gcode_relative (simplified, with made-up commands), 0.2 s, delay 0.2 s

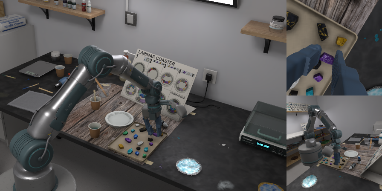R 526 -394 35, -3 -21 -98, -8 -97 21, 25. Base. Camera -878 -606 1034, 85 18 -49, 24 -97 5

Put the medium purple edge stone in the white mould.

G91 G1 X7.7 Y18.5 Z2.0 A0.9 B0.3 C17.5 S22.5
